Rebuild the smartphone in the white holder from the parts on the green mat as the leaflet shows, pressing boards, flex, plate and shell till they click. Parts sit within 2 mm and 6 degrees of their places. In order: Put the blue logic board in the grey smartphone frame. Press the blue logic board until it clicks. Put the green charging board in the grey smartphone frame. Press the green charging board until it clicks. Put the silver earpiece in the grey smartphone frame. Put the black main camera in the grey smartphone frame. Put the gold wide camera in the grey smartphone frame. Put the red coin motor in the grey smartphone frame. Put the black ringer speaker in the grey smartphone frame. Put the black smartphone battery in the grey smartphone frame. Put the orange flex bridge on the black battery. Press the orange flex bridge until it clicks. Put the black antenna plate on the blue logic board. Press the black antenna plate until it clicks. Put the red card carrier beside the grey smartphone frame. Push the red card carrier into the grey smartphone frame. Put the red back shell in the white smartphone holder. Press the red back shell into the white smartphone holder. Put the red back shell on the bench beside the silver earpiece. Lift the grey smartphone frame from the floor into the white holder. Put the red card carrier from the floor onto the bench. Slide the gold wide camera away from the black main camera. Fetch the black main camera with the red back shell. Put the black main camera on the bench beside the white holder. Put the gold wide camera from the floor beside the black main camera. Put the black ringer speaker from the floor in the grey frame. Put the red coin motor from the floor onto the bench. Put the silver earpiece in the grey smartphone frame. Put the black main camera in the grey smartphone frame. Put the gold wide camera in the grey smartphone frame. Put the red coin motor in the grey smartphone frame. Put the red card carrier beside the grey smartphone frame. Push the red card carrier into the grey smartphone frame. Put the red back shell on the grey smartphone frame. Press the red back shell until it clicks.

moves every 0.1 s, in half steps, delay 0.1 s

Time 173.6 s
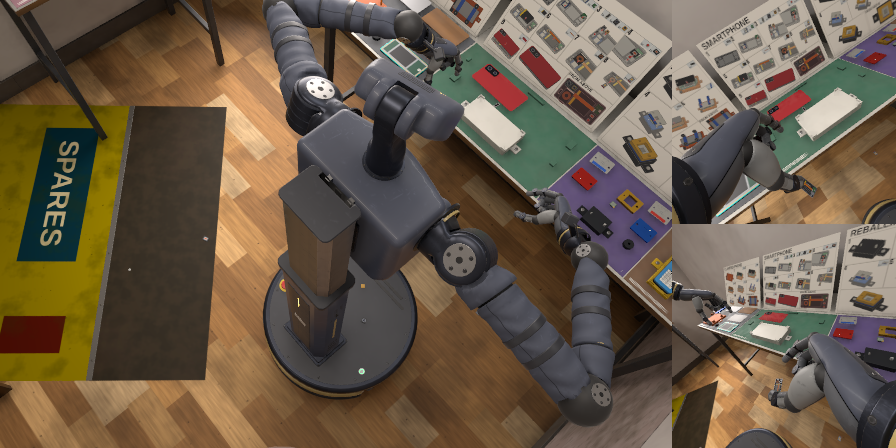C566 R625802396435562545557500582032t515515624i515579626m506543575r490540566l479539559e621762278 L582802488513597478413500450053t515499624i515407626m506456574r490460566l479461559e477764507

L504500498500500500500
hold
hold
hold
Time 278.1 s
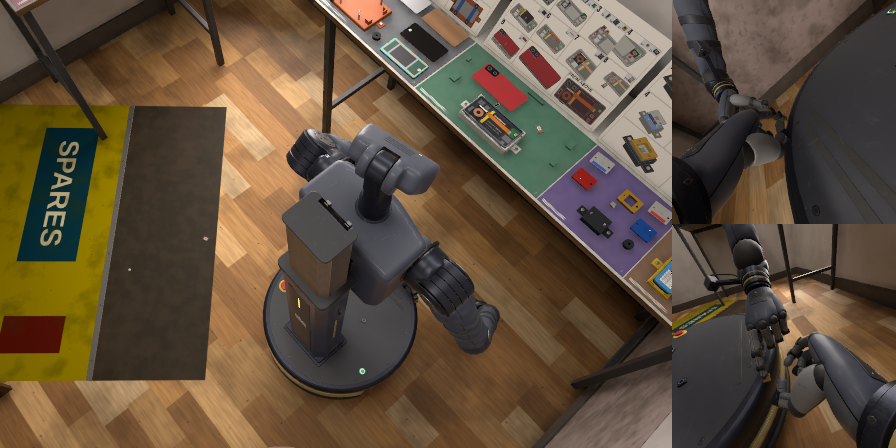C566 R595968385424564494490497599010t517529606i518565608m507543575r490540566l479539560e605876331 L580973398512598482446521581000t532422594i529390621m505460564r490462558l478463555e534867464

L512500505502522501500e547480480
L513500503500520500500e534486479
L513500503500520500500i500501500e528490477
L513500503500520500500e521492476
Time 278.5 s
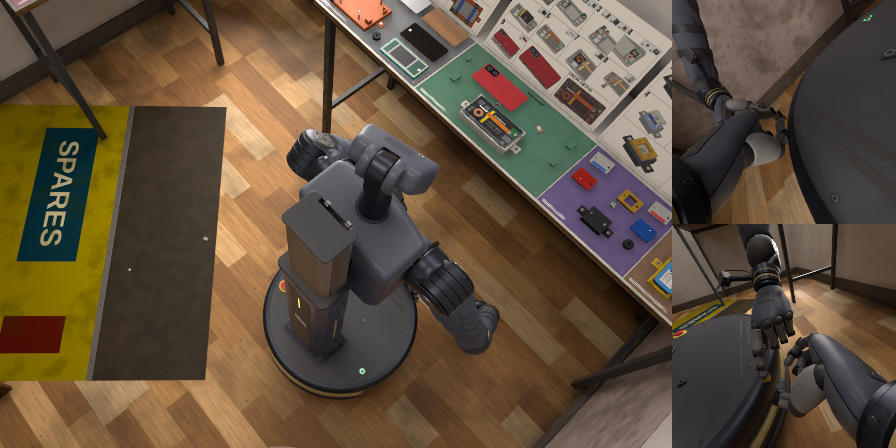C566 R595968385424564494490497599010t517529606i518565608m507543575r490540566l479539560e605876331 L583973399509598481459521589000t532422594i529390621m505460564r490462558l478463555e544863460

L513500501500520500500e516498476
L510500501502518501500e510502480
L507500501502512501500i500501501
hold
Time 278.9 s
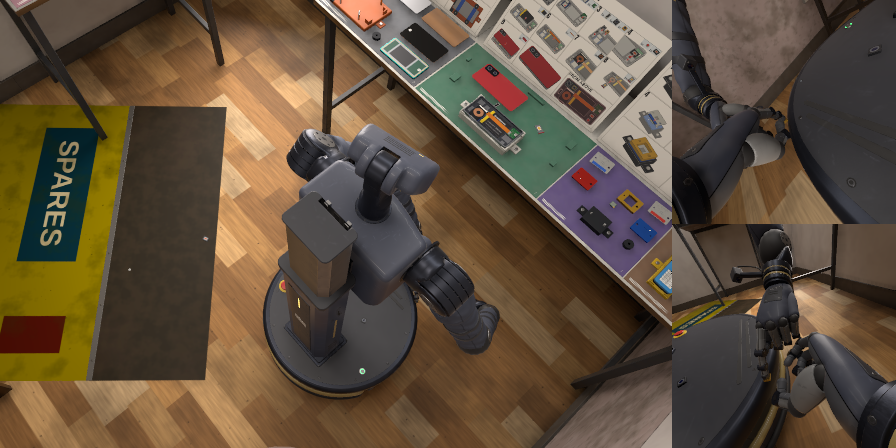C566 R595968385424564494490497599010t517529606i518565608m507543575r490540566l479539560e605876331 L585973400506598480472521594000t532422594i529390621m505460564r490462558l478463555e547862455

hold
hold
R499500502 L499500502
R494500513501494498500 L495500509500496500500
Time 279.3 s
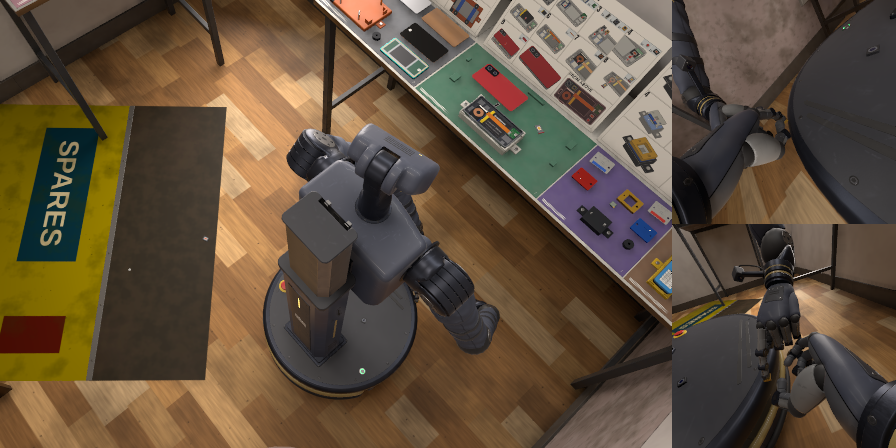C566 R595968385424564494490497599010t517529606i518565608m507543575r490540566l479539560e605876332 L585972400506598480473521594000t532422594i529390622m505460564r490462558l478463555e548862454

R489498528502488494500 L488500516500492500500i499500500
R487498536502486494500 L487502521500490500500e475504531
R488498535502486494500 L487500521500490500500e472506532
R488498535502486494500 L486500519500490500500i500501500e474506530
